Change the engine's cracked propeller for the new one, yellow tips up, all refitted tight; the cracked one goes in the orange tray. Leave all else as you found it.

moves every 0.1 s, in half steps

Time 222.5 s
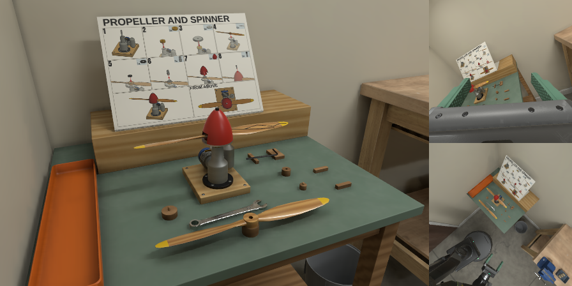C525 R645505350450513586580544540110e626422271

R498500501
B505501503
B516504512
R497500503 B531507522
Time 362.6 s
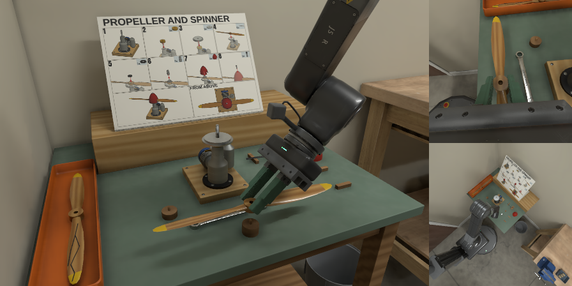C525 R514582363434571475464501593026e558448359

hold
R502494499
R499476503
R497452508
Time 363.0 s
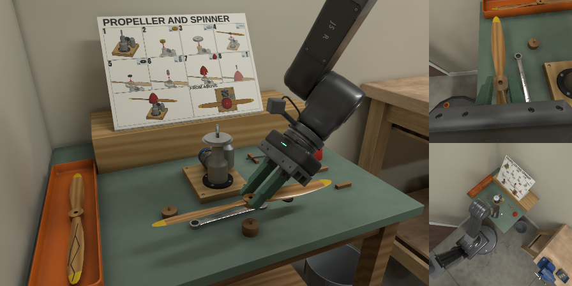C525 R514579364434571475465501593026e558446358

R494422516
R491402525
R486396543
R477406564
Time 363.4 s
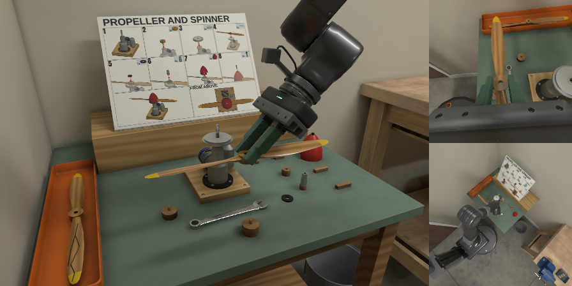C525 R512561370434571475464500593026e565436344

R467436587
R459464604
R459486608
R462498601
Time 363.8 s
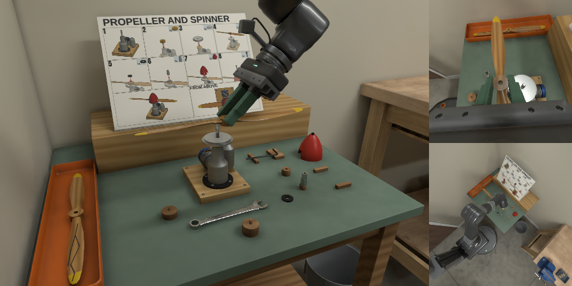C525 R503552394434571474464501593026e564438348

R474512572503502501500
R485520541
R494514518
hold
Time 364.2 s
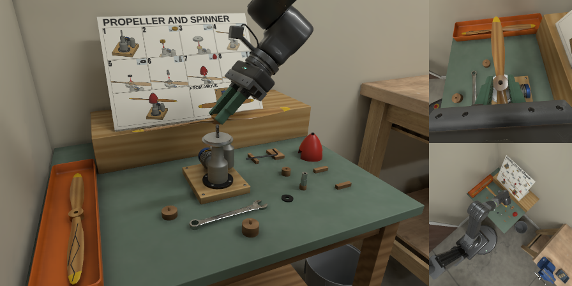C525 R500555402434571475465500594026e561444356

hold
hold
R501500497
hold
hold
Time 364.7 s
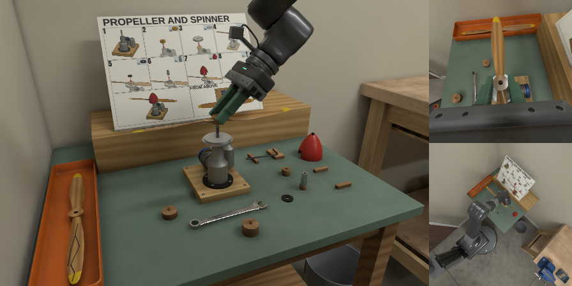C525 R500555402434571475465500594026e561444356

R501498497
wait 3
R499502498
R499506498
R501510497
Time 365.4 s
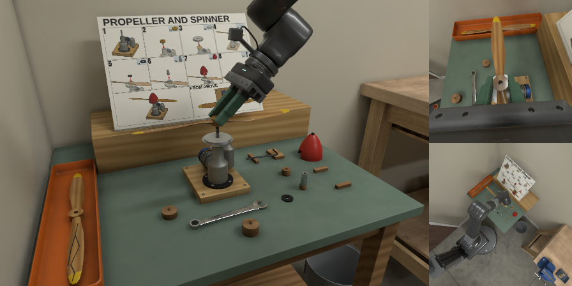C525 R500556402434571475465500594026e560445356

R502510499
R502510499
R502512499
R501510497
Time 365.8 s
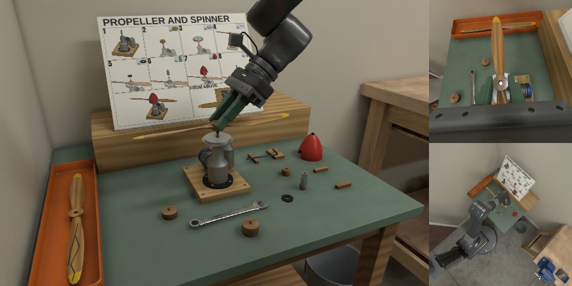C525 R500559402434571475465500594026e560446358

R501510497
R502508499
R502510499
R502510499
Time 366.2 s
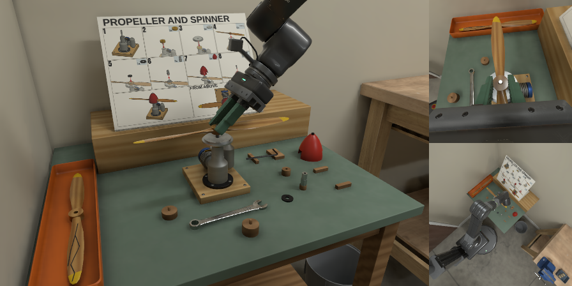C525 R500561402434571475465500594026e559447359

R501510497
R501514497
R501510497
hold
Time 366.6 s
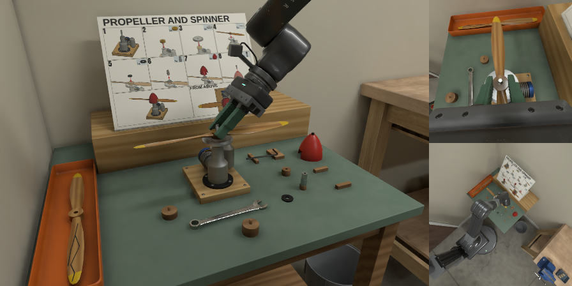C525 R500563402434571475465500594026e558448360

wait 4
R504496498
hold
hold
hold
R502498499500500500516
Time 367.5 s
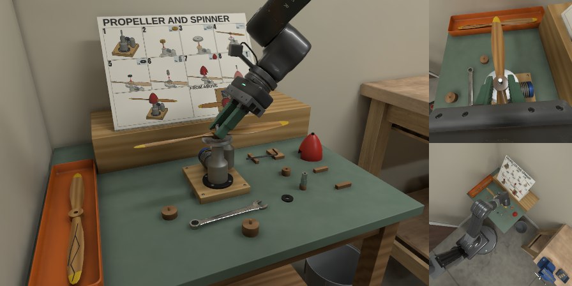C525 R500563402434571475465500594026e558448360

hold
hold
hold
hold
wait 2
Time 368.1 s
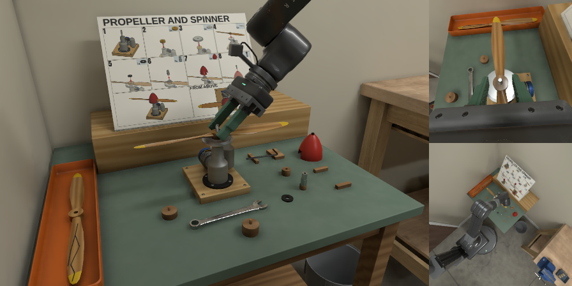C525 R500563402434571475465500594042e558448360

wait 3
R504486498
R509464501
R520450500509490501500
R533454497525474498500
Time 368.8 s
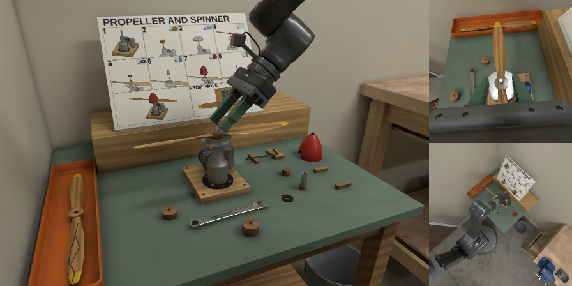C525 R502557402434571475462497593042e561445357

R544472492543454495500
R549492488558436493500
R551506487562426491500
R555510486561420490500
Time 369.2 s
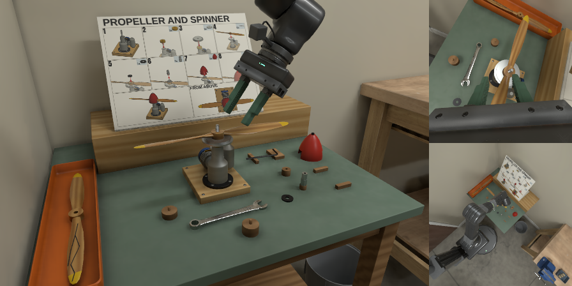C525 R512554400448583480427469561042e563439349

R555510486557416487500
R555510486552412485500
R555512486545410483500
R555512486541410483500
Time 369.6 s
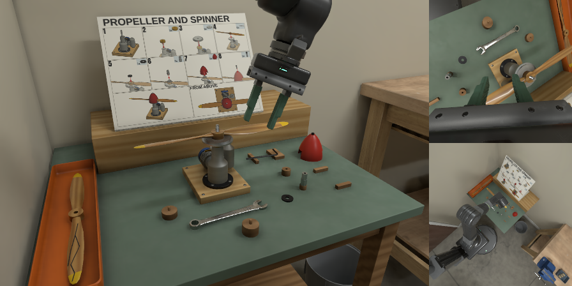C525 R524557398468594487406467491042e564435343

R552514485537408480500
R548516486532406478500
R543522488526406474492
R540526487520408474500
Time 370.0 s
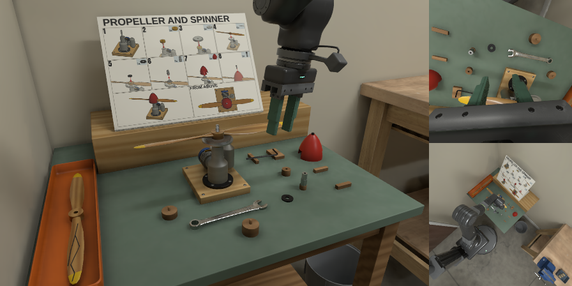C525 R534561395490599496433490427042e562434339

R535548485513430479500
R530582483506466489500
R518604481
R506604484
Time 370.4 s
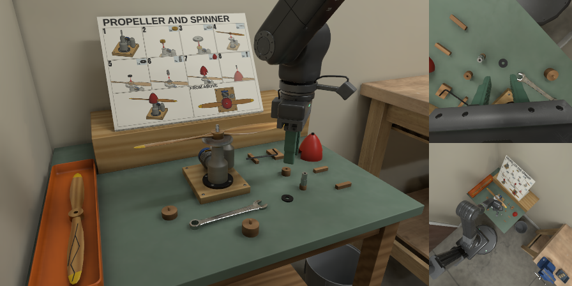C525 R540574392500600500459500409034e555440345

R500586489
R499560492
R500534494
R500514496
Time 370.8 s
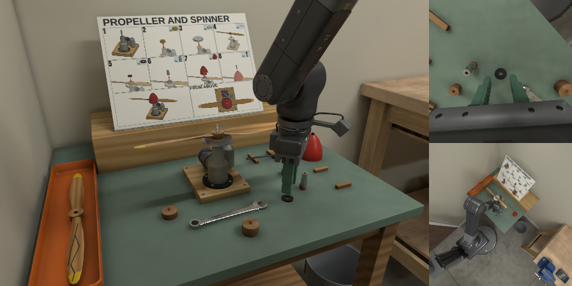C525 R540591390500600500459500409034e548448353

hold
hold
hold
R500514500
R500530500
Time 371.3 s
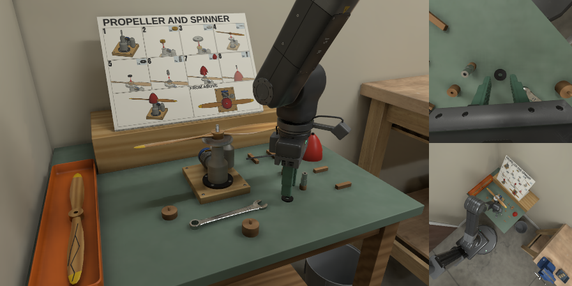C525 R539593390500600500459500409034e547449354

R502530499
R502518499501500502500
R501508497
hold
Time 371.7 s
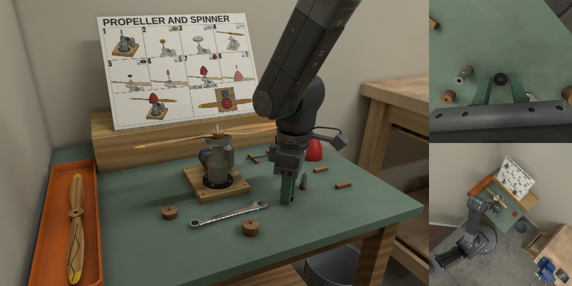C525 R539597390500600500459500409034e545452357

hold
R502498499500500500466
hold
hold
hold
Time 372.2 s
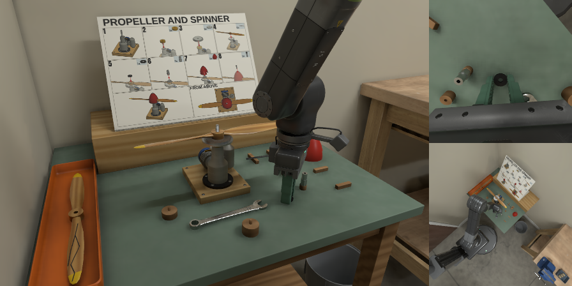C525 R539597390500600500459500409024e545453357

R502496499
R502484499
R502470499
R501464497
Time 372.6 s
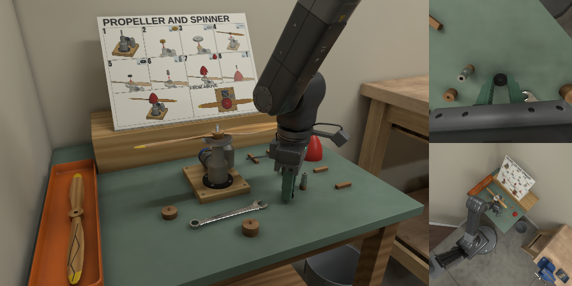C525 R539594390500600500459500409024e547450355

R501466497
R500480500
hold
R502500499
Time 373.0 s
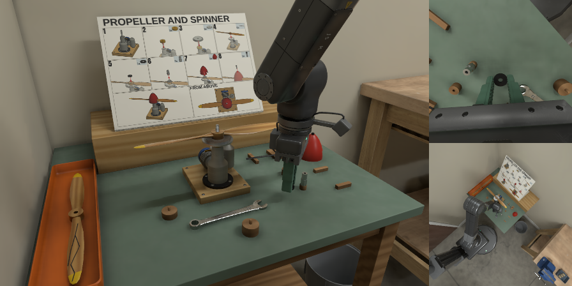C525 R539590390500600500459500409024e549447352

hold
R501494497
R500478500
R501456502
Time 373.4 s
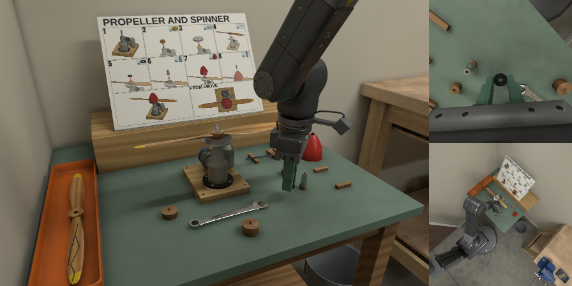C525 R539588390500600500459500409024e550446351

R500430504
R500408504
R495394504
R488392507500496500500
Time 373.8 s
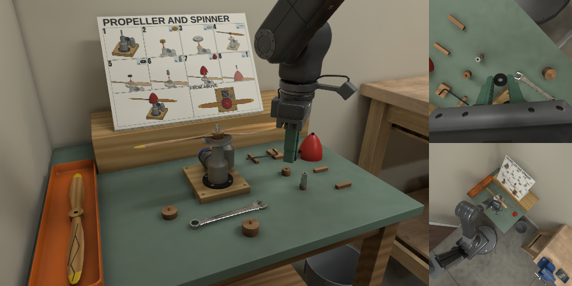C525 R539570391499600500459500409024e558436340

R469410513500476500500
R449432517499452498500
R431460521499428498500
R420480521500412500500
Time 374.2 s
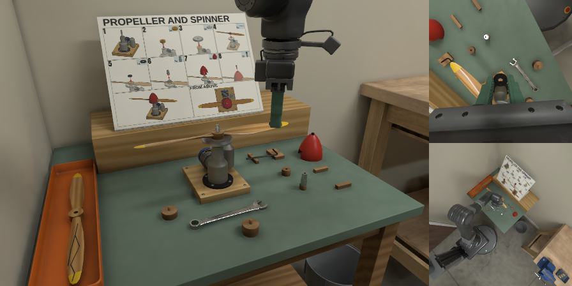C525 R528555395500600500490500400024e560433335

R412492522500404500500
R409498521501404502500
R413500521501410502500
R422502520501420502500
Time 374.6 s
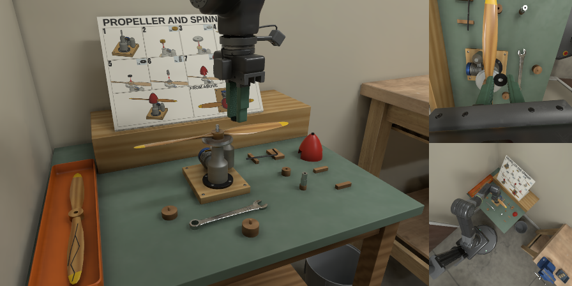C525 R512554400500600500550500413024e550439339

R447510514501444502500
R474518506500470500500
R492512501501488502500
hold
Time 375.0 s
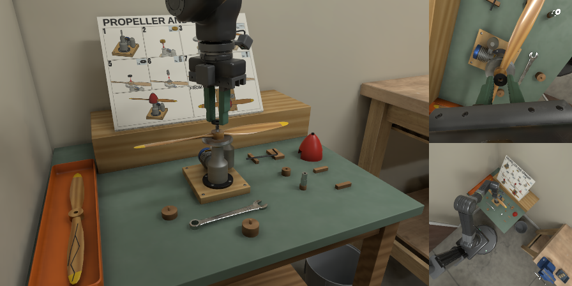C525 R501557402500600500577500436024e544443341

hold
hold
R502500499
R502504499
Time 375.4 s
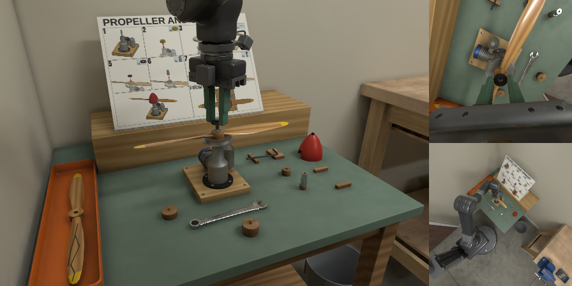C525 R501557402500600500577500437024e544443341

R503508501
R504510500
R504510498
R502510499
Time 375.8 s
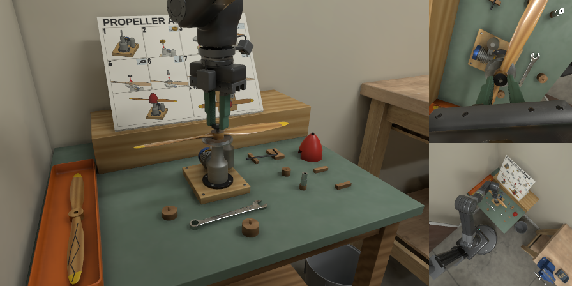C525 R501560403500600500577500437024e544444342

R502510499
R502508499
R502508499
R502506499
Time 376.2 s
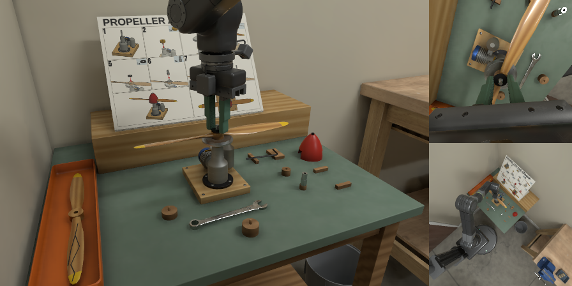C525 R501562403500600500577500437024e543445343

hold
hold
R502500499500500500515
R502500499500500500510
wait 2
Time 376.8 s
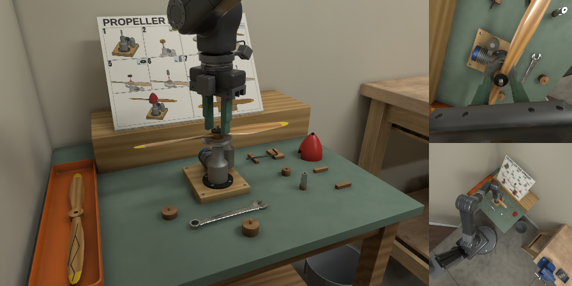C525 R501562403500600500577500437034e542445343

hold
hold
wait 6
R504488498
R507464497
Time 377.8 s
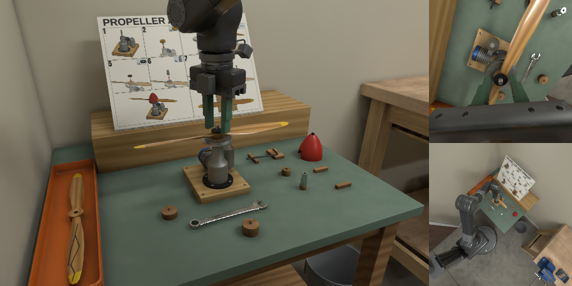C525 R501560403500600500577500437034e543445343

R529456497500490500488
R570472492500472500500
R606492490500458500500
R624500489500454500500
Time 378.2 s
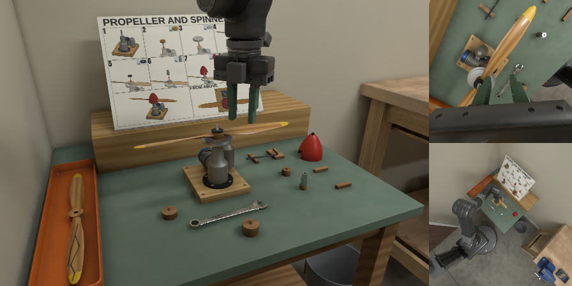C525 R518556401499600500590501456023e552439339

R624508489502450499500
R621518488501446497500
R611538490499454498500
R592566496500470500500
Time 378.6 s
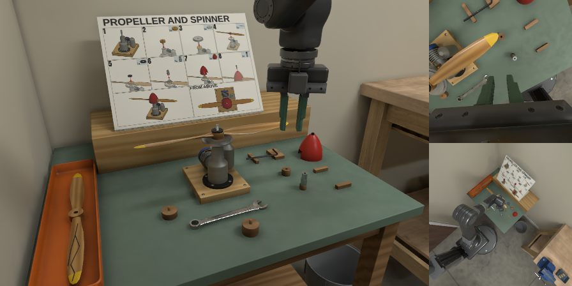C525 R542562399499600500599501489022e562434339

R567590500500486500500
R540598503
R521588504
R512564503
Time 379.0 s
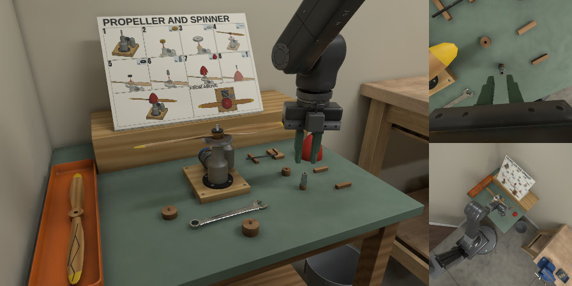C525 R550582400500600499600500492022e560442352

R507538501502500499500
R504516498
hold
hold
hold
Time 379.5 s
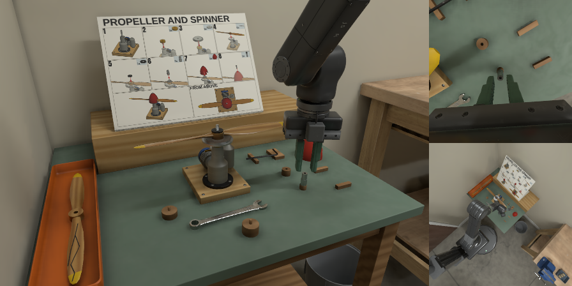C525 R551585400500600500600500492022e558445356

R500512500
R502524499
R501526497
R501518497
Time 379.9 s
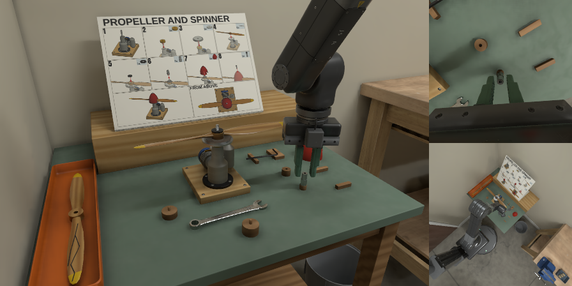C525 R551589400500600500600500492022e556448358

R501510497
hold
hold
R500498500500500500478
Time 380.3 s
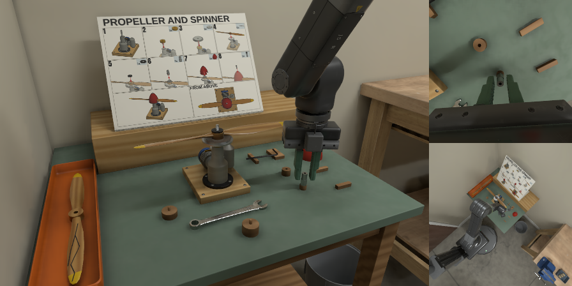C525 R551591400500600500600500492022e556449359

hold
hold
R501498497
hold
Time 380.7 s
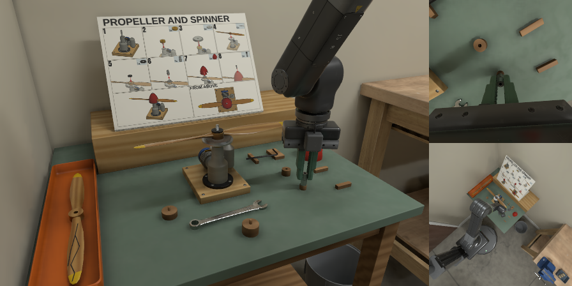C525 R551591400500600500600500492011e556449359

hold
R502496499
R502482499
R501466497
R501458497
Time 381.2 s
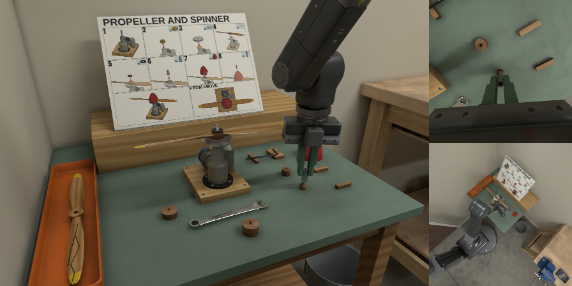C525 R551587400500600500600500492011e557446357

R501462497
R500476500
hold
hold
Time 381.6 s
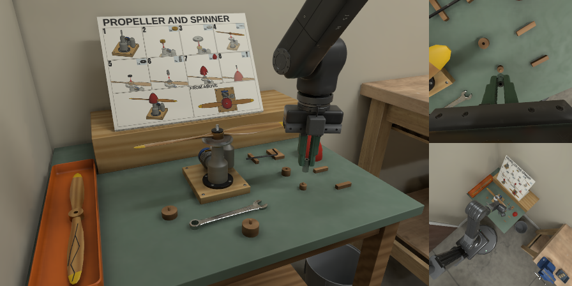C525 R551582400500600500600500492011e559443354

hold
R499476498
R497448499
R495418498
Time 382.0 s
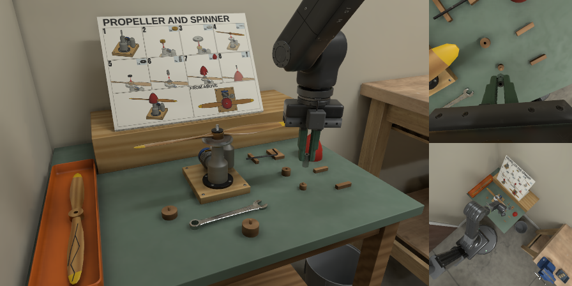C525 R550579400500600500600500492011e561441350

R488400498
R472392501
R451400501500502500500
R419428504500510500500
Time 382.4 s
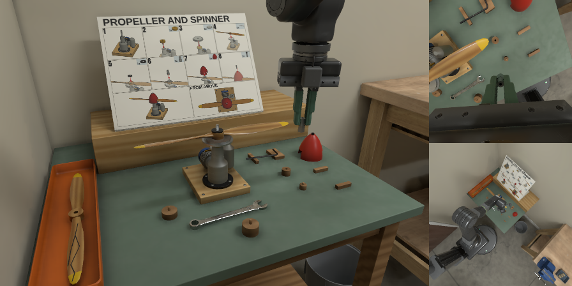C525 R544555401500600501600500492011e566432337

R393460504498514501500
R379486505498516501500
R378498504500516500500
R384500503500514500500
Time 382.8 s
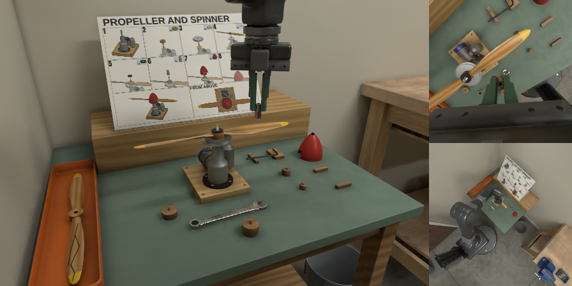C525 R519550402501600500598499480011e556436337

R392500502501512502500
R423510502501510502500
R457520501
R483514501501502502500
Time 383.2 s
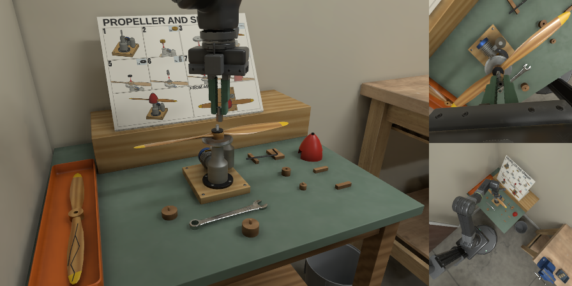C525 R502552403501600500596499474011e546442340

R497504499
hold
hold
hold
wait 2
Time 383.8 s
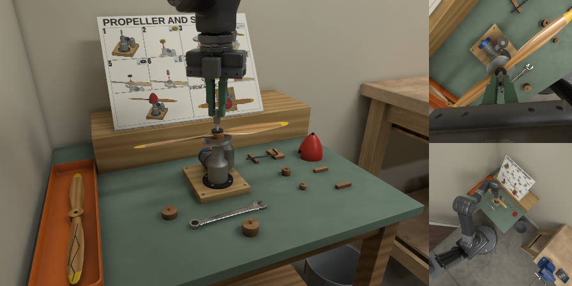C525 R501553403500600500596500473011e545442340

R504498500
hold
hold
hold
R501500497
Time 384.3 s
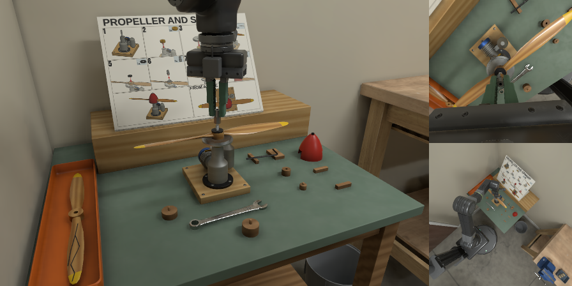C525 R502553403500600500596500473011e546442340

R501504497
R502506499
R502506499
R502506499
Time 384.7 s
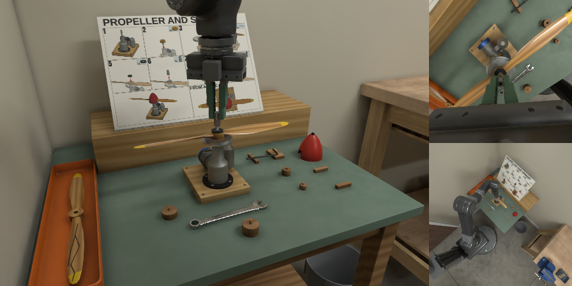C525 R501555403500600500596500473011e545442341

R502506499
R502504499
hold
hold
R502500499500546500500
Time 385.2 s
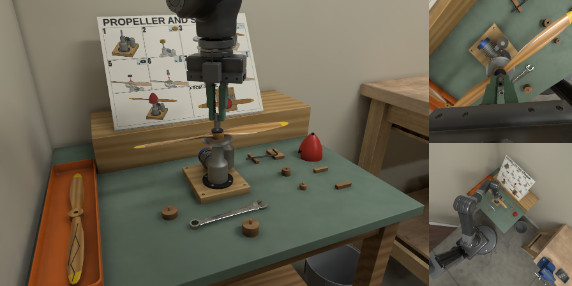C525 R501555403500600500596500473011e545443341

R502500499500592500500
R502500499500610500500
R502500499500612500500
R502500499501612502500
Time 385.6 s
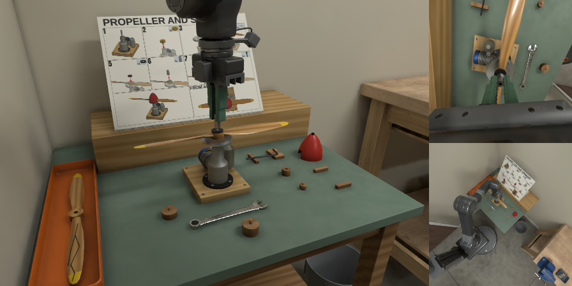C525 R502555403500600500561500421011e545443341

R502500499501610502500
R502500499500610500500
R502500499500612500500
R502500499500612500500
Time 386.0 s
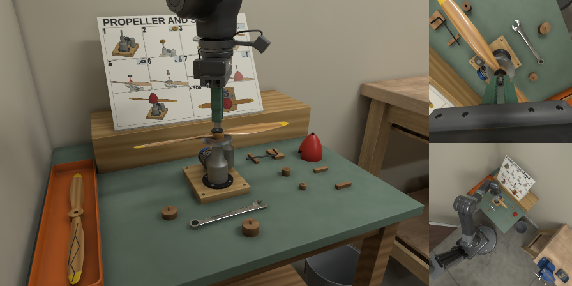C525 R502556403500600500484500401011e545443341

R502500499500610500500
R502500499501610502500
R502500499501612502500
R502500499500612500500
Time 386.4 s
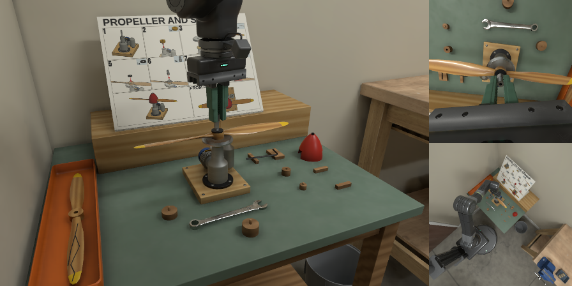C525 R501556402500600500411500454011e545443341

R502500499500610500500
R502500499500610500500
R502500499500610500500
R502500499500612500500
